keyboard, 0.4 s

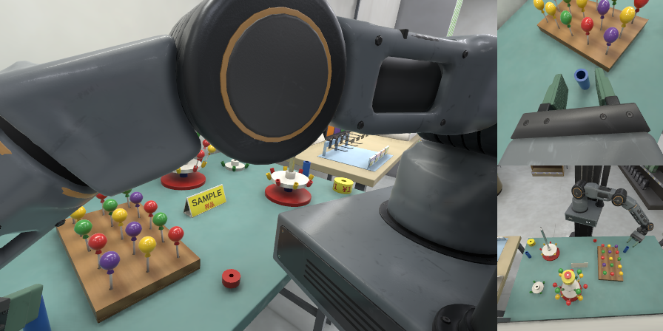R -263 268 226, 1 47 88, 100 0 -1, 47. Base. Camera 365, 2 34 94, 100 -7 0

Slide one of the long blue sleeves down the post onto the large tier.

> d1 f22 w18
